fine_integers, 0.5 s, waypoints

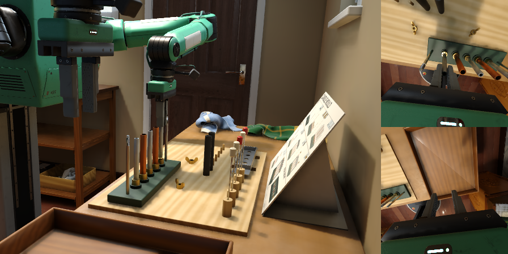R 485 -476 294, 0 0 -100, -6 -100 0, 34. L 429 17 170, 0 0 -100, 1 -100 0, 12. Base. Camera 778 -922 387, -26 94 -22, 96 28 4
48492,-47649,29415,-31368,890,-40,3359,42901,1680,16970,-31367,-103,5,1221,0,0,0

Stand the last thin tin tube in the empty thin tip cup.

48493,-47635,29416,-31370,892,-38,3359,42916,1711,15297,-31381,-109,-26,0,0,3,-4
